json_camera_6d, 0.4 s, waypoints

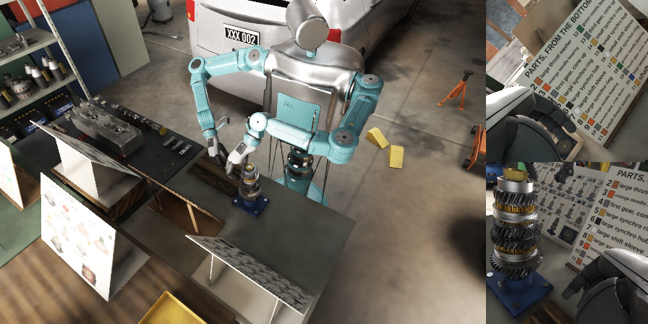R -77 3 1323, 52 66 54, -25 72 -65, 28, tips 15 17 125, 15 76 126, 6 43 74. L -16 32 1124, 5 67 74, 77 -49 40, 36, tips 17 -26 123, 24 -77 125, 6 -77 125. Base. Camera 1105, -4 -67 -74
{"right": {"position": [-0.077, 0.003, 1.323], "rotation": [0.816, -0.205, -0.540, -0.245, 0.723, -0.646], "gripper": 0.028, "thumb": [0.015, 0.017, 0.125], "index": [0.015, 0.076, 0.126], "middle": [0.006, 0.043, 0.074]}, "left": {"position": [-0.016, 0.032, 1.124], "rotation": [-0.635, -0.551, 0.541, 0.771, -0.494, 0.402], "gripper": 0.036, "thumb": [0.017, -0.026, 0.123], "index": [0.024, -0.077, 0.125], "middle": [0.006, -0.077, 0.125]}, "base": [0.000, 0.000, 0.000]}

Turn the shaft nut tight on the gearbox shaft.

{"right": {"position": [-0.077, 0.003, 1.323], "rotation": [0.816, -0.205, -0.540, -0.245, 0.723, -0.646], "gripper": 0.028, "thumb": [0.015, 0.017, 0.125], "index": [0.015, 0.076, 0.126], "middle": [0.006, 0.043, 0.074]}, "left": {"position": [0.001, 0.018, 1.137], "rotation": [-0.636, -0.552, 0.540, 0.770, -0.494, 0.403], "gripper": 0.047, "thumb": [0.018, -0.014, 0.125], "index": [0.024, -0.077, 0.125], "middle": [0.006, -0.077, 0.125]}, "base": [0.000, 0.000, 0.000]}
